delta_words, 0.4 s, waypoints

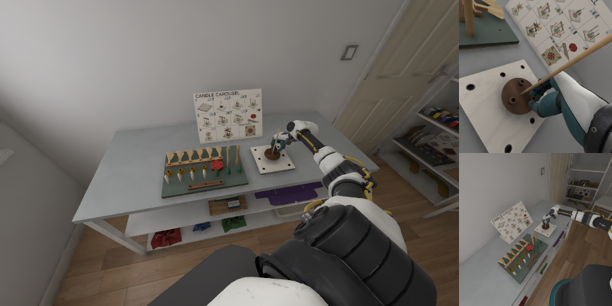R 277 623 629, 0 100 -1, -62 0 78, 6, tips 16 36 124, 24 59 125, 6 56 125, -10 43 56, -22 42 51. Base. Head -36 45. Camera 683, 1 72 69, 100 -1 0

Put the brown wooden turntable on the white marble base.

R right 2 down 9 cw 1 tipleft 1 close 6t500517493i498490496m500492496r500500500l500500500 B500500500
